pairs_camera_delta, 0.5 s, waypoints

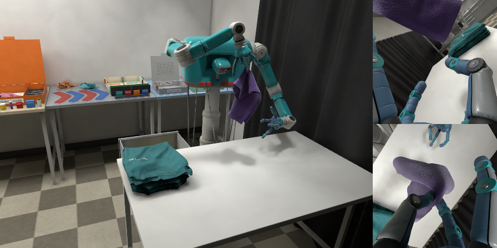R 318 -289 1450, 31 89 35, 25 28 -93, 1, tips 0 -6 125, 76 0 122, 0 8 126, -76 0 122. L 473 -6 1633, -84 3 -54, -51 -35 78, 45, tips 0 29 123, 96 0 108, 0 -29 123, -92 0 112. Base. Camera 1615, 3 -92 -39

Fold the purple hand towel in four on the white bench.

R: position x=+3 y=+1 z=-3 rotation rx=-2.9 ry=-14.4 rz=-4.2 grip=-1 thumb thumb_x=+0 thumb_y=+28 thumb_z=-21 index index_x=+1 index_y=+0 index_z=-1 middle middle_x=+0 middle_y=-39 middle_z=-35 ring ring_x=-1 ring_y=+0 ring_z=+0 | L: position x=-5 y=-2 z=-1 rotation rx=-0.4 ry=-0.3 rz=+0.8 grip=+1 thumb thumb_x=+0 thumb_y=+0 thumb_z=+0 index index_x=+0 index_y=+0 index_z=+1 middle middle_x=+0 middle_y=+0 middle_z=+0 ring ring_x=-4 ring_y=+0 ring_z=-4 | base forward=+0 left=+0 turn_left=+0.0
